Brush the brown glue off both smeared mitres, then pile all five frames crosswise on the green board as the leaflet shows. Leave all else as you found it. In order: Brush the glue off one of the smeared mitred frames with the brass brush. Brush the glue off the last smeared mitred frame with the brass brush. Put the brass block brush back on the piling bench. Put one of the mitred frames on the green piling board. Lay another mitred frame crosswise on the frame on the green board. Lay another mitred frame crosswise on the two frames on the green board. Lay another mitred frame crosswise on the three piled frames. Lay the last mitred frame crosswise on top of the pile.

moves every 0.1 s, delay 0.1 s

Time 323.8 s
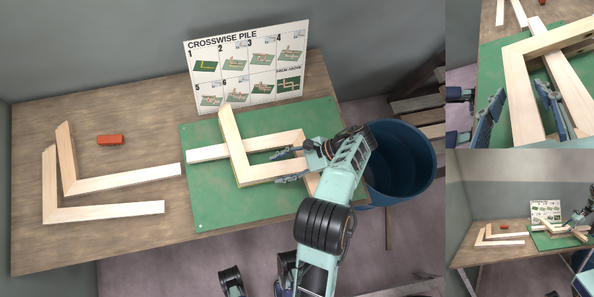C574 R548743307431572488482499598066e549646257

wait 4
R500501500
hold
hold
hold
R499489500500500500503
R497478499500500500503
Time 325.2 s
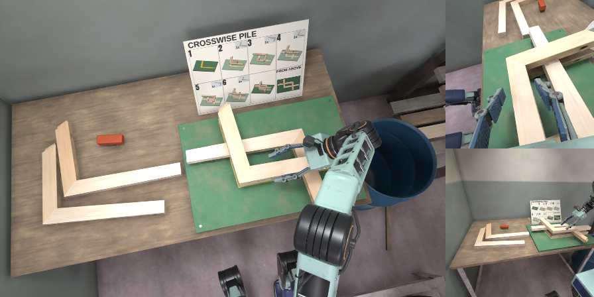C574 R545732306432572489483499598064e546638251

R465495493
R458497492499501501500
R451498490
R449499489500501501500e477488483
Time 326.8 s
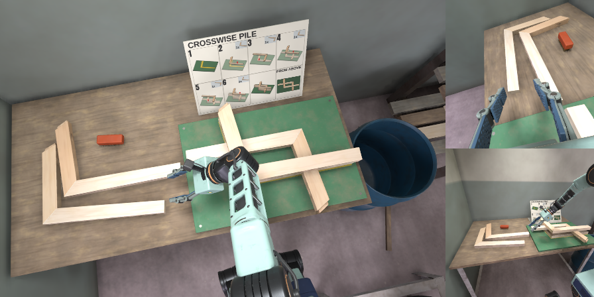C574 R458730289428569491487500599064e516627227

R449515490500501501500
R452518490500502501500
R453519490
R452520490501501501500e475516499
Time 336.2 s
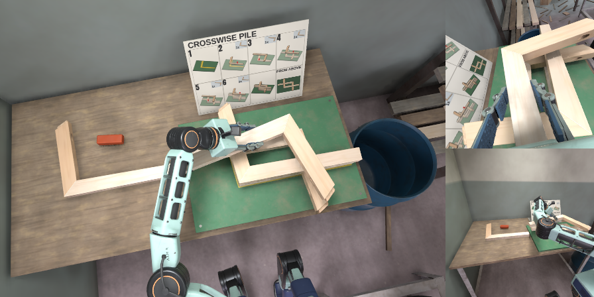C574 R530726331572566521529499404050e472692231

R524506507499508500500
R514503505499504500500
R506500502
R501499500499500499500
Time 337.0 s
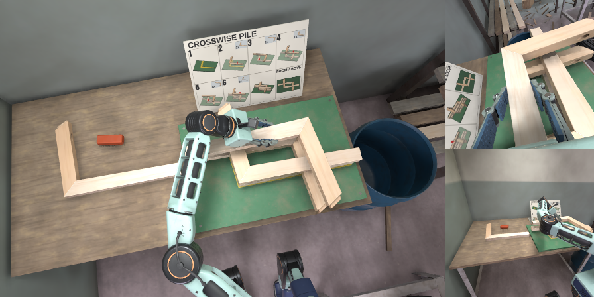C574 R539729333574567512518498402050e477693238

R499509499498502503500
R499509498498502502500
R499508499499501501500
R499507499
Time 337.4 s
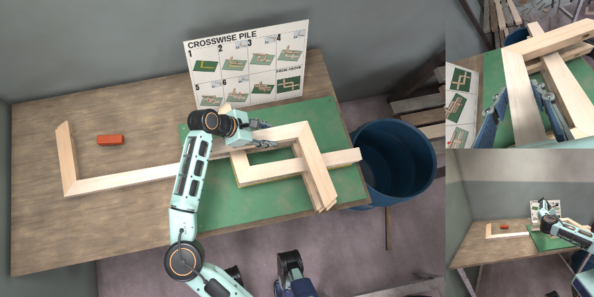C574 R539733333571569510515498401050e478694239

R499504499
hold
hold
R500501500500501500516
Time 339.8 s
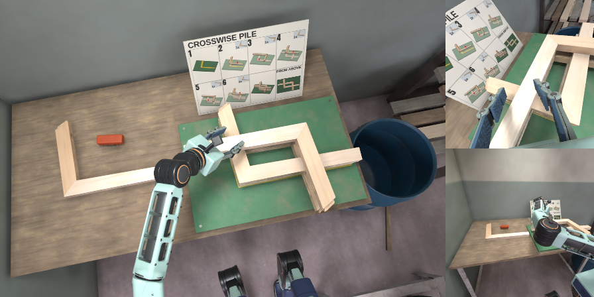C574 R503721326546568557579497439064e462679198

R469500494500479500500
R469500493500480500500
R469500493501480500500
R469500493501479501500
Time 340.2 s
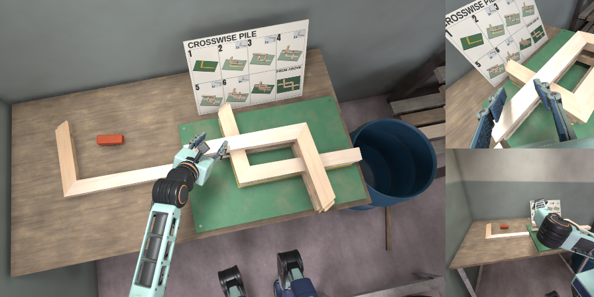C574 R489721323526567569594497467064e464668187

R469500493500480501500
R469500494500480500500
R468500494500479500500
R468500493499479501500
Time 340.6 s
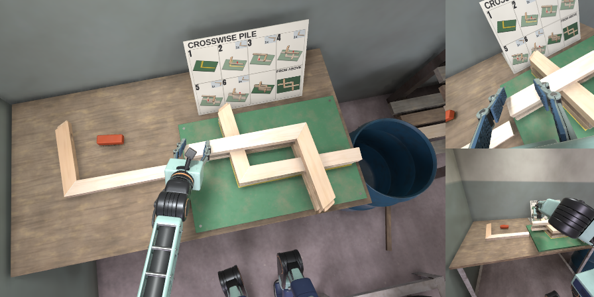C574 R476721320504567574600498498064e473650184

R468500492499479501500
R469501492500479500500e549448527
R469501493500480501500e556452536
R474499494499483501500e550465536
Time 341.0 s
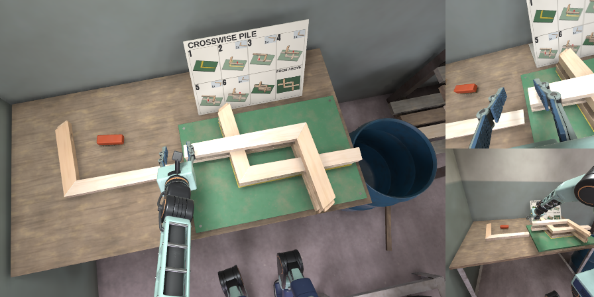C574 R462722317481567572596498528064e493629194

R479499495499486501500
R482500495499488501500
R483499496499488500500e538488532
R479499494499487500500e535493531
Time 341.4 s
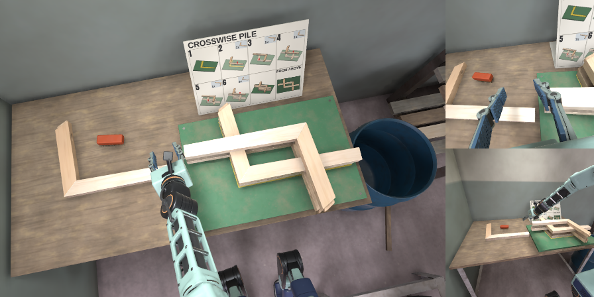C574 R453721315467567566589498546064e511621209

R477499494499486501500e530497529
R475500494500483501500e525501527
R471501492499481501500e523505530
R468502491499479501500
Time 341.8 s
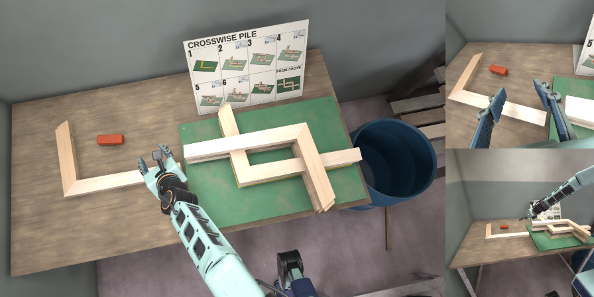C574 R443721313453567557576498565064e522621221

R467504492499479501500
R468509492499479501500
R468514491499478500500
R469518492500479500500
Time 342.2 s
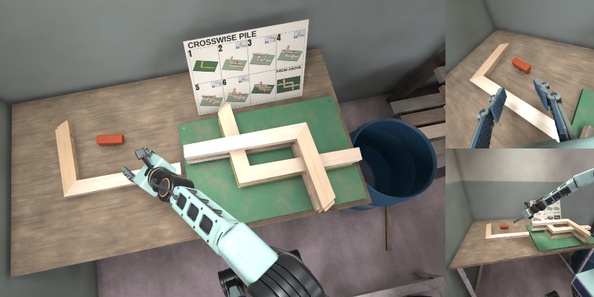C574 R427726309436568536548498588064e526627234

R468524491500479500500
R470527492499479501500
R470531491499479500500
R470533491500479500500e485540529
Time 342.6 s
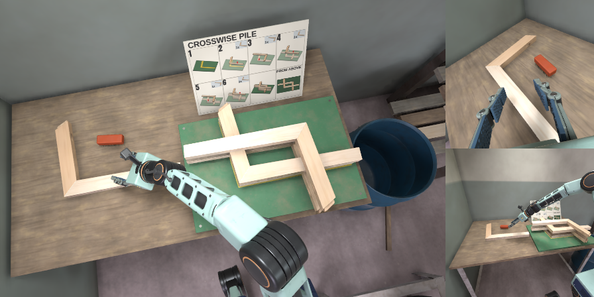C574 R414738305429569514518499598064e522641247

R468533490500480500500e479542524
R469528492500482500500e472540515
R467524490500483500500e466539507
R470519491500486501500e468535502
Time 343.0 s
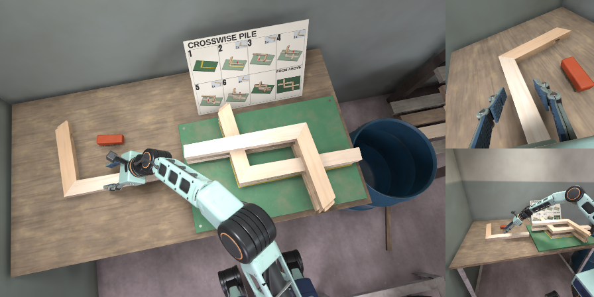C574 R401749302428569496493499600064e510658255

R475512493500489501500
R483506496501493500500
R493503498
hold
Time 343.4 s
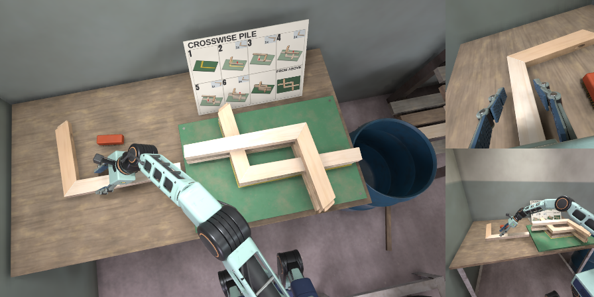C574 R394752300429570488481499598064e502668254

hold
hold
R498506501
R496513501499501501500
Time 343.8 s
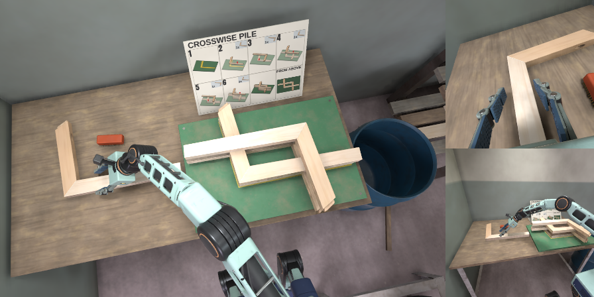C574 R393754300429569488482499598064e502668254

R496517500
R498515500
R498513499
R499513499
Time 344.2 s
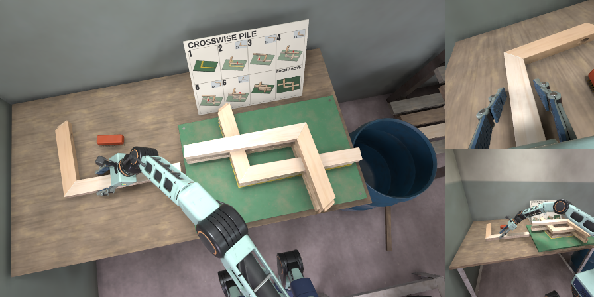C574 R392760300428569488483499598064e501673256

R499508500
hold
hold
R500500500500500500460
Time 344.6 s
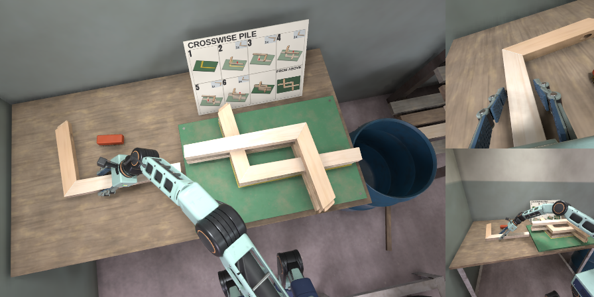C574 R392762300428569488483499598064e500675256

R500500500500500500460
R500500500500500500460
R500500500500500500460
R500500500500500500490
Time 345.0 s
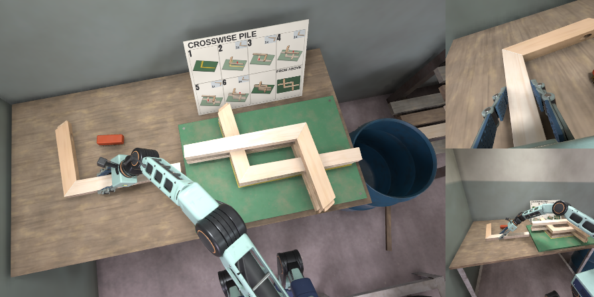C574 R392762300428569488483499598050e500675256

R500500500500500500490
R500498500500500500490
R500491500
R500483500
R500478500
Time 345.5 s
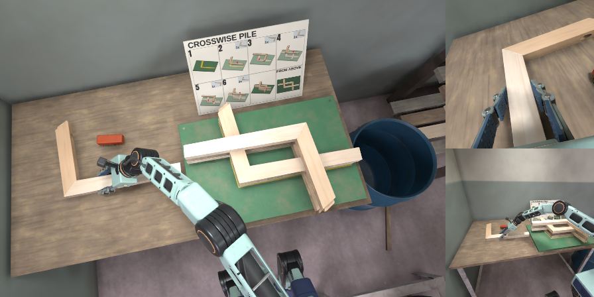C574 R392761300429569487483500599050e500673255

R500478501
R500486501
hold
hold
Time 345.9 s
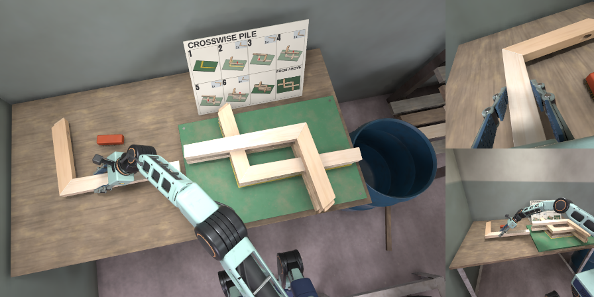C574 R392754300429569487483500598049e500670254

R500487500502500501500
R498474500
R497461500
R496454500
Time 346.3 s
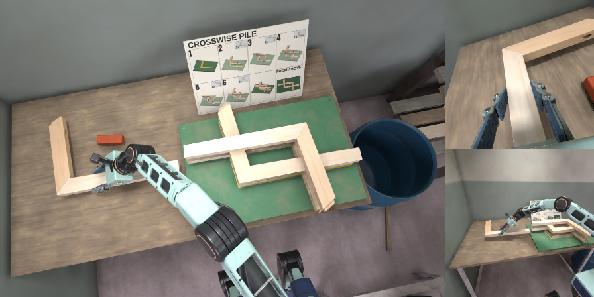C574 R392747300429569488483500599049e501665252

R498452501502500501500
R501455500
R512461502502499501500
R523466502
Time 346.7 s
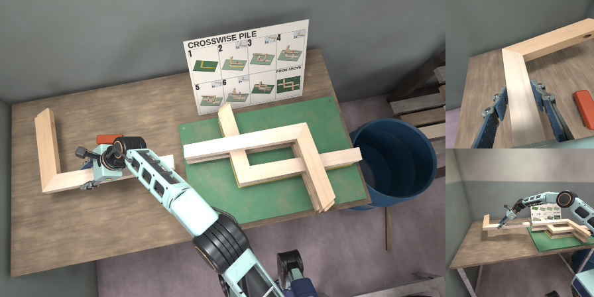C574 R391728300429569488483499599049e502655248

R533477503
R540486502501500501500
R547492502
R552494503
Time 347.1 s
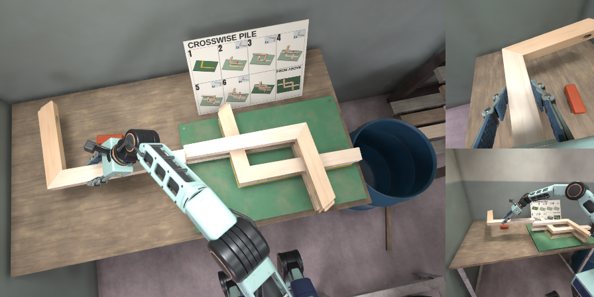C574 R410719301428568489483498598049e515643246

R553496503
R553496503
R555496502
R554496503
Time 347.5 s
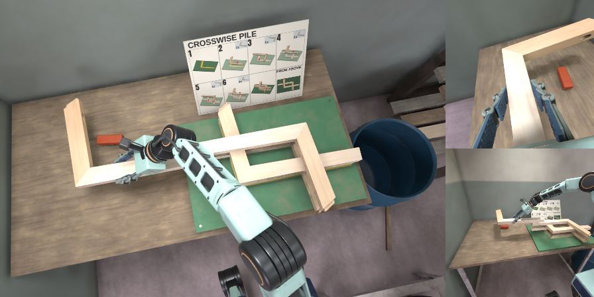C574 R430718302428568489483498598049e528634243

R554497503
R553497503
R553497503
R554498503
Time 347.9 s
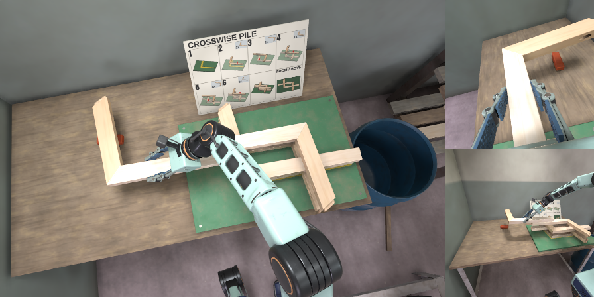C574 R454717303428569489483498598049e539629240

R554498503
R554498503
R555498503
R554499503
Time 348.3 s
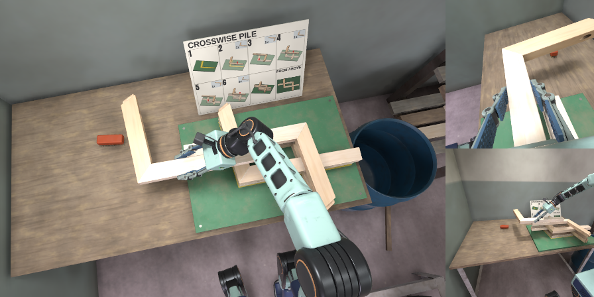C574 R478717304428569489482498598049e548626238

R554500503
R554500503
R554499502
R555499503
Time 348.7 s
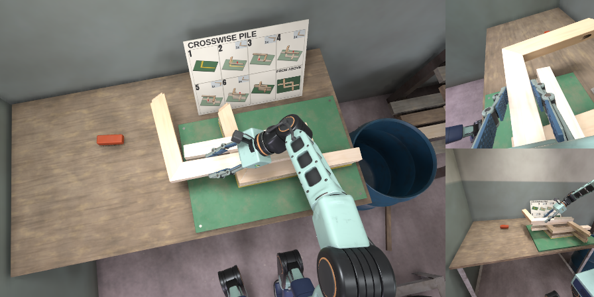C574 R502717305429569488482498598049e556626237

R554500503
R554501503
R552502502501501501500
R551502502
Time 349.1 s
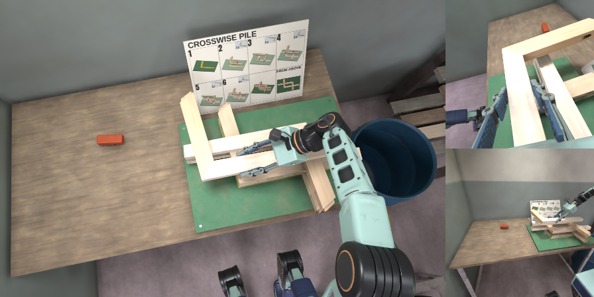C574 R525718306429569488482499598049e564628238

R545504502
R540506502
R532506502
R522504501
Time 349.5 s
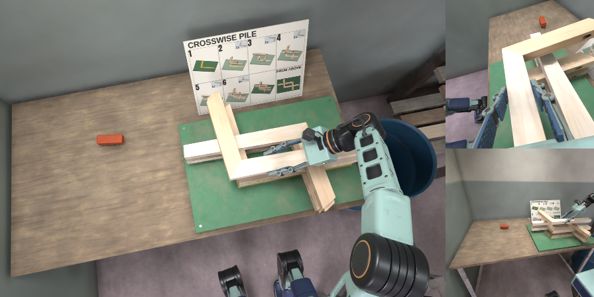C574 R545720307428569488483499598049e571632241

R511502500
hold
hold
R501504501501500499500
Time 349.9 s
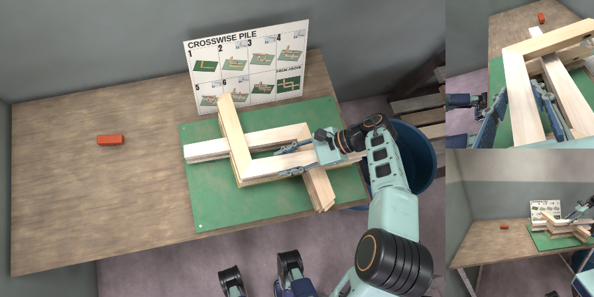C574 R549722307428569488483499599049e572633242

R502510501
R502512501501500499500e504504502
R501509500e504503501
R501507500e503502501
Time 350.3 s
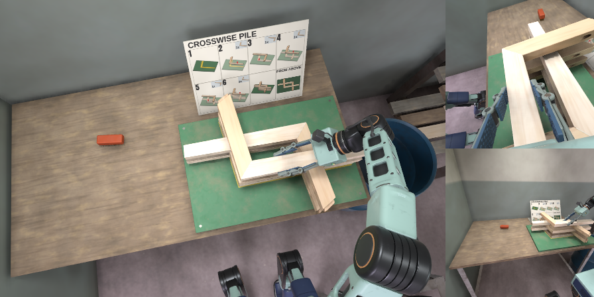C574 R549726307430570488483499598049e573635243

R501505500e502501501
R501502500e501500500
Re501500500
hold
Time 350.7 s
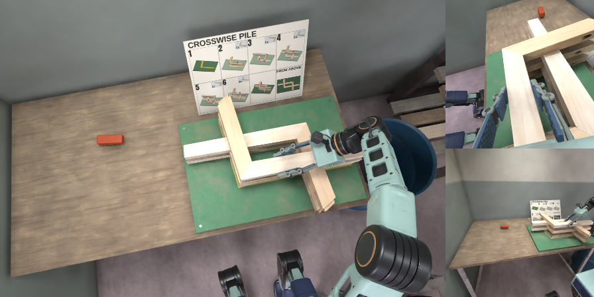C574 R549728307430570488483499598049e574635244

hold
R500503500500500500516
hold
hold
hold
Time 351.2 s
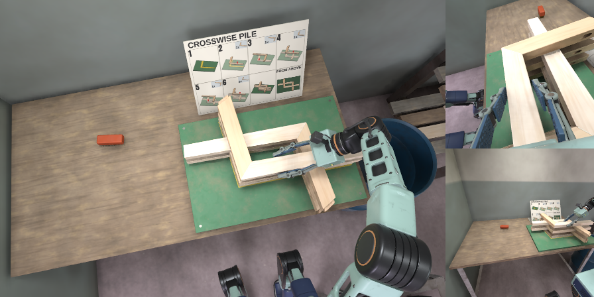C574 R549729307430570488483499598066e574635244

hold
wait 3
R501489500
R503477500
R505471497500501500500
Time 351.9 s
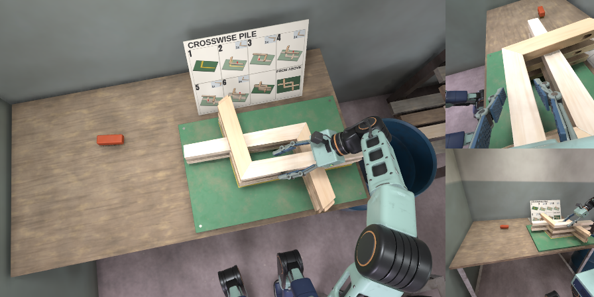C574 R550725307430570488483499598066e573634242

R505472493500502500500
R506476485500504500500
R507480477499505501500
R509483468499507502500
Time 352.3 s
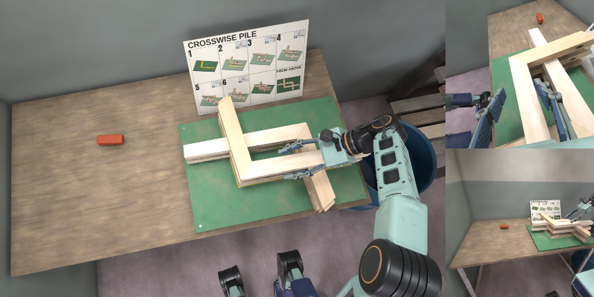C574 R553713301429570493489499599066e572626233

R511483461500509503500
R512482457500510503500
R511484461499509502500
R508488470499506501500
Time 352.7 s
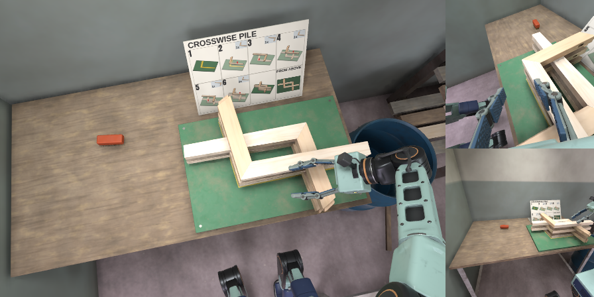C574 R557706283426567504504498600066e568616215

R505492480499504501500
R503496490
hold
hold
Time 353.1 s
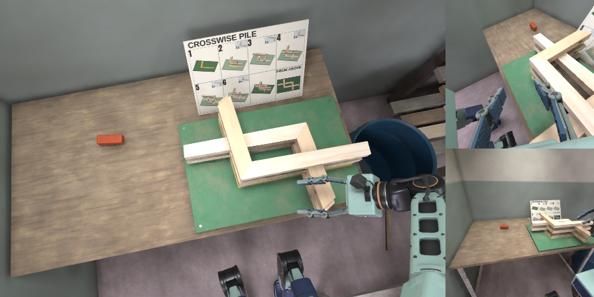C574 R559703277426567507508499600066e567614210

hold
hold
hold
hold
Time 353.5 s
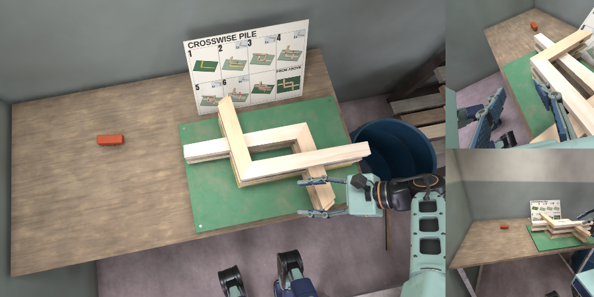C574 R559703277426567506507499600066e567614211

hold
hold
hold
hold
